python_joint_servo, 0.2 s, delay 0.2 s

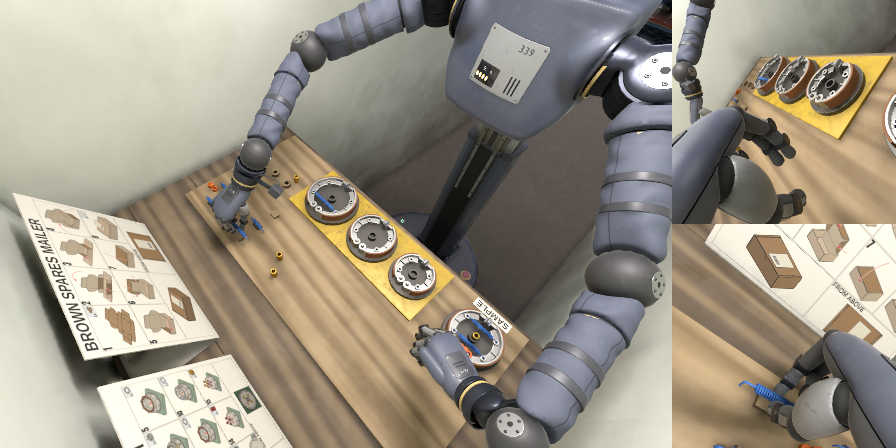R joints 59 39 -78 68 44 -43 44, 674 -269 62, 1 0 -100, 100 0 1, 0, tips 15 36 124, 16 56 125, 6 44 69, -10 40 61, -21 39 55. L joints 55 33 -41 46 98 -103 -113, 565 272 144, 1 -24 -97, 44 87 -21, 31, tips 15 -24 124, 24 -70 125, 7 -70 126, -10 -40 66, -22 -39 60. Torso joints 787. Base. Camera 806 240 800, -39 -40 -83, -75 66 3
right.servo_j([1.023, 0.674, -1.361, 1.191, 0.771, -0.753, 0.768])
right.gripper.move(0.000)
right.move_thumb(0.015, 0.036, 0.124)
right.move_index(0.016, 0.056, 0.125)
right.move_middle(0.006, 0.044, 0.069)
right.move_ring(-0.010, 0.040, 0.061)
right.move_little(-0.021, 0.039, 0.055)
left.servo_j([0.962, 0.573, -0.713, 0.797, 1.713, -1.792, -1.971])
left.gripper.move(0.031)
left.move_thumb(0.015, -0.024, 0.124)
left.move_index(0.024, -0.070, 0.125)
left.move_middle(0.007, -0.070, 0.126)
left.move_ring(-0.010, -0.040, 0.066)
left.move_little(-0.022, -0.039, 0.060)
torso.move(0.787)
base.move(0.000, 0.000, 0.000)

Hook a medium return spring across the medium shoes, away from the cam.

right.servo_j([1.018, 0.772, -1.371, 1.576, 0.581, -0.946, 1.040])
right.move_thumb(0.016, 0.048, 0.120)
right.move_index(0.018, 0.044, 0.121)
right.move_middle(0.006, 0.044, 0.065)
right.move_ring(-0.010, 0.041, 0.057)
right.move_little(-0.021, 0.039, 0.052)
left.servo_j([0.962, 0.574, -0.712, 0.799, 1.714, -1.792, -1.969])
left.move_thumb(0.016, -0.023, 0.124)
left.move_index(0.024, -0.069, 0.125)
left.move_ring(-0.010, -0.040, 0.065)
left.move_little(-0.021, -0.039, 0.060)
